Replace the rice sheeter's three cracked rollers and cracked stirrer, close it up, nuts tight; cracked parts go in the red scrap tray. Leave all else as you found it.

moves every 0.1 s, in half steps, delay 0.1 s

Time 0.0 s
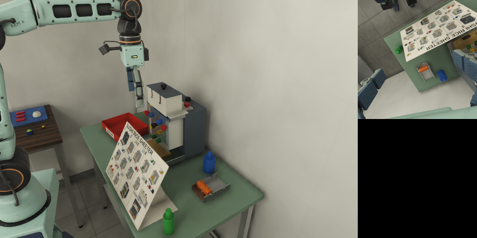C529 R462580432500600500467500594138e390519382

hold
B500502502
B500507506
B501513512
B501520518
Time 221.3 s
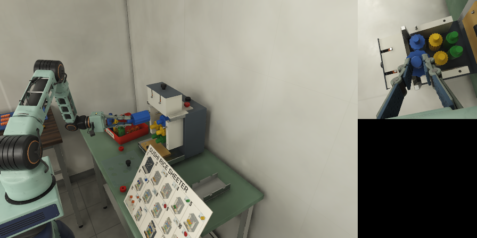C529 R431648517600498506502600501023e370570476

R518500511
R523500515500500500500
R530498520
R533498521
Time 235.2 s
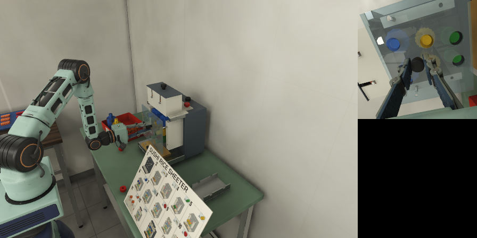C529 R457658517585504553497600498026e396568472

R519498513
R521498512500500500500
R519498513
R517498513503502498500
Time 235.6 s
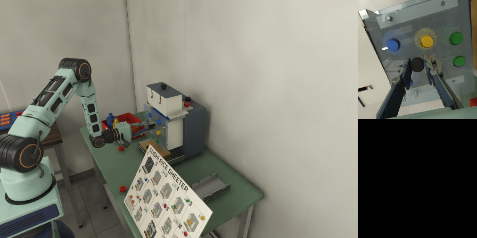C529 R462658520584505554495600497026e398567471

R512500506505500494500
R508500504504500492500
R504500502504500495500
R502500503502500496500
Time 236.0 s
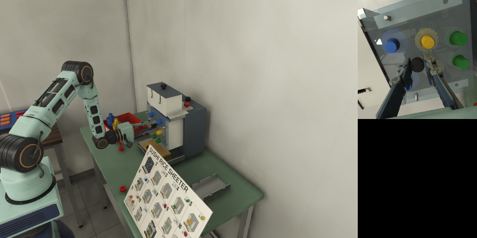C529 R464658521585500553499600500026e399571472

hold
hold
hold
R502498499502500499514
hold
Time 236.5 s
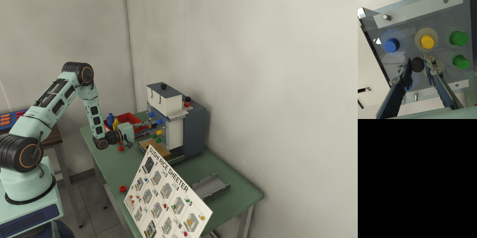C529 R464658521585500553500600500026e399572473

R500500500
hold
R495502496
R488502491
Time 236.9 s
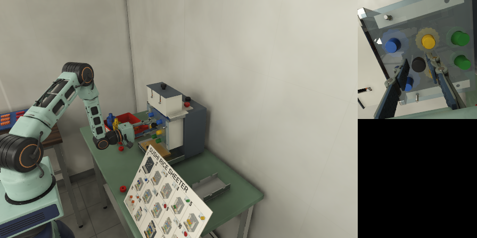C529 R464658521585499553501600501040e399572473

R475500483498500501500
R464500474494500502500
R461500464486502505510
R466500458477504509500
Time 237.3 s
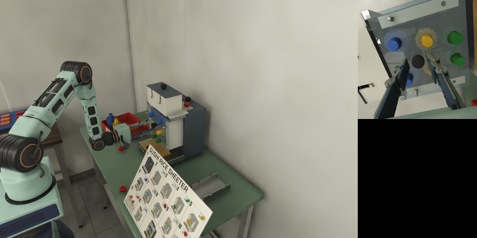C529 R458658517585502553499600498040e396568472

R474502457471504514500
R481504457466506518500
R486504461464506519500
R487506462463504520500
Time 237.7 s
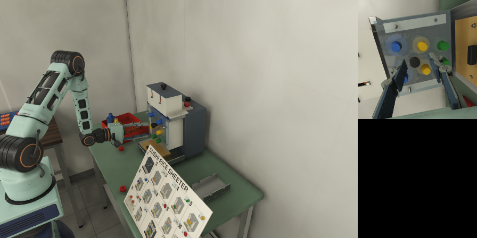C529 R453659508585523548488596476050e393554463

R487508462464502522500
R488508464466502525500
R490510465469502525500
R490512465470502527500
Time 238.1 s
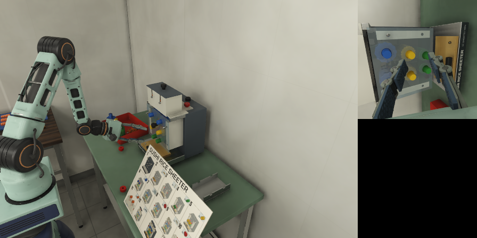C529 R450660501581544538475585455050e392544454

R488514464471502528500
R489516461475502531500
R488520459478502531500
R486522458481504531500
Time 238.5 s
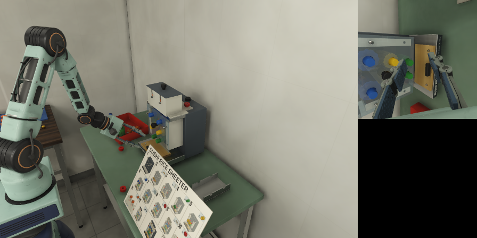C529 R448663492569567526458567439050e392535442

R484524455482504533500
R483528450485504533500
R481532444485502533500
R479536441486502535500
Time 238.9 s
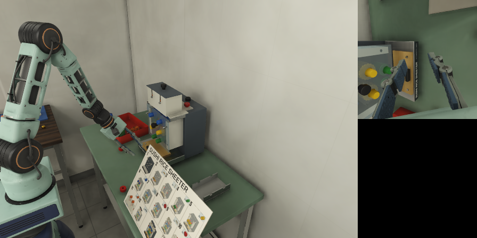C529 R444669482552584514442547433050e393531435

R476540436489504535500
R475546432489504535500
R471552430490502537500
R469560431492500536500
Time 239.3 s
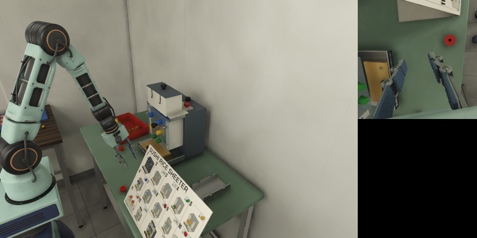C529 R439679467525597504431521431050e407532428

R472560438494498532500
R476558453496496528500
R484548467497498520500
R493532483500500510500
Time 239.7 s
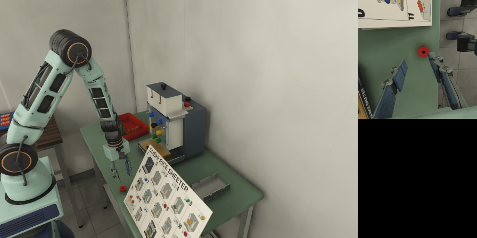C529 R433691455503600500429502430050e424540424

R495518494
hold
R500502500
hold
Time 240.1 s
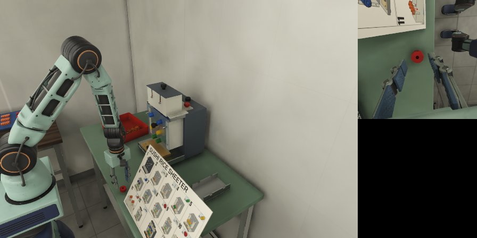C529 R432695454500600501429501430050e426542424

hold
R500506500
R500514500498498501500
R500526500
R501534502
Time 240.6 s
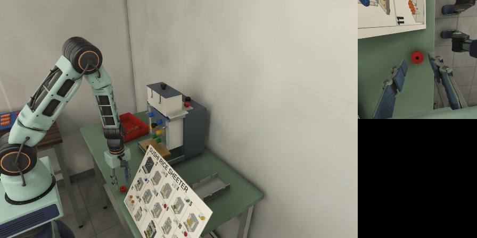C529 R432697454500600500429500429050e427544427

R500536503499500498500
R500530500
R500520500
R500510500
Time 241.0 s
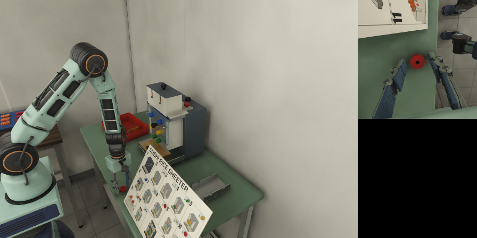C529 R432704454500600499429500429050e428549435

hold
R500500500
hold
R502500499500500500473
hold
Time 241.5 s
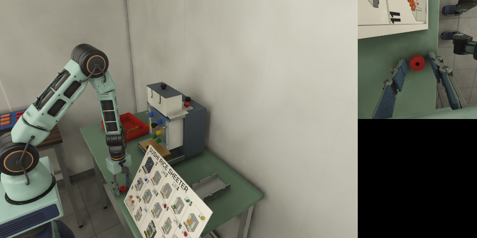C529 R432705454500600500429500429050e427549436

R500500500
hold
hold
hold
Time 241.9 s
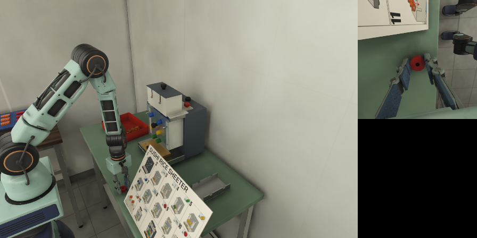C529 R432705454500600500429500429030e427549435

hold
hold
R500492500
R500484500
R501470504503498500500
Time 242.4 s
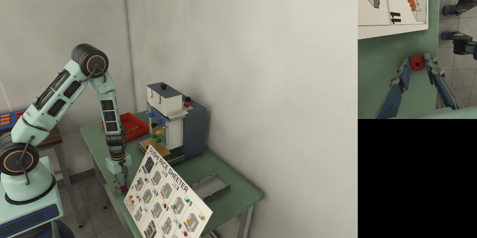C529 R432704454500600499429500429030e427548434

R502460513508496497500
R505454524515492494500
R507452537521490492500
R514452547526490488500
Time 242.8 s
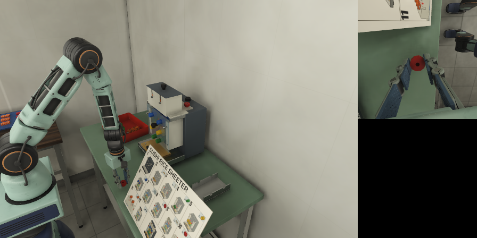C529 R433695458504600508432508427030e422540427

R518454551529492486500
R519452556531498485500
R525452554533504484500
R531452552533510484500
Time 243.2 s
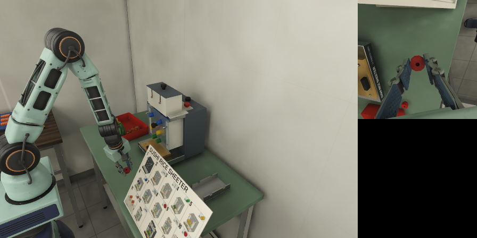C529 R437685469513595529437531429030e407534432

R535452548531516485500
R539456546529522486500
R539458543529526486500
R538462539529528486500
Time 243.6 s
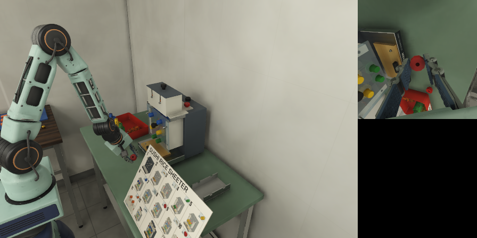C529 R445675479528584547433552447030e399533436

R538464539531528485500
R539466536528526484500
R538468532527522483500
R536470528525520479500
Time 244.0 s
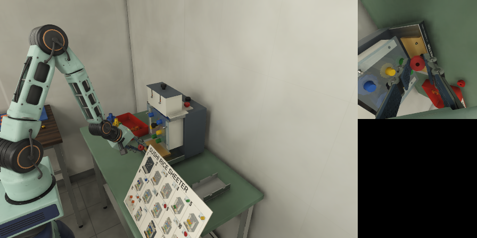C529 R453667487547568557432568473030e395536442

R532472526522518476500
R529472523520514473500
R527472517516510468500
R525474514512508466500
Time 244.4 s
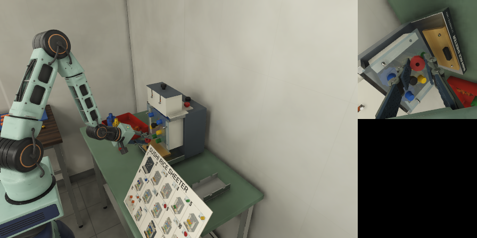C529 R460660493564549560444583493030e392543453

R521476512508508464500
R519478509506508461500
R516480505505508459500
R516482501502506459500
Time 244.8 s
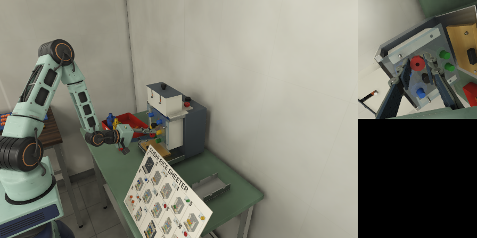C529 R464655495578525558469595500030e387555465

R514482499499506461500
R517486503498506467500
R516490505498504474500
R514494505499502486500
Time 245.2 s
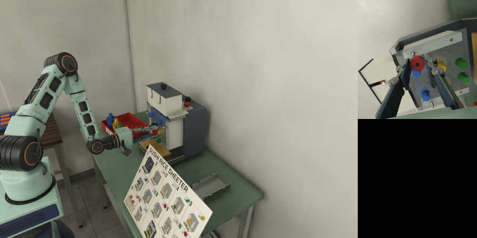C529 R467652495583506555493600501030e384565472

R511498505
R507500502499500498500
hold
R500500500500500500500
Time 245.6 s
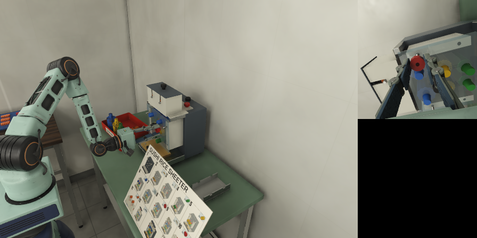C529 R470651496584500554500600500030e385569474

hold
R501500502
R505500504
R509500506
R513500508
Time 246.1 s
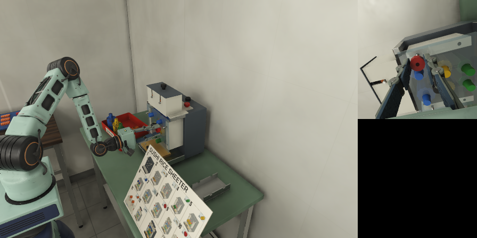C529 R470651497584500554500600500030e385569474

R516500508
R516500508
R514500509
R514500509
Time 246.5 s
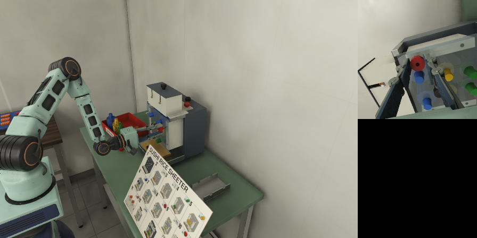C529 R474651499584500554500600500030e386569474

R514500509
R512500509
R508500504
hold
